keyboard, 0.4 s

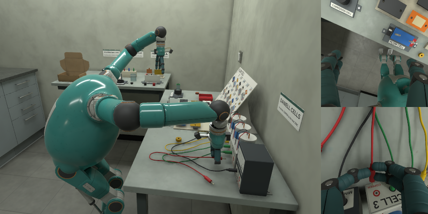R 223 500 723, 11 96 25, 13 -26 96, 2, tips 0 -15 130, 12 4 131, -12 5 132. L 1 293 1432, -1 100 0, 22 0 -98, 126, tips 0 75 145, 12 -74 147, -12 -74 147. Base. Camera 535, 0 37 93, 100 0 0

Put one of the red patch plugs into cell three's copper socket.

R> d18 f2 w2 i1 q2 x2
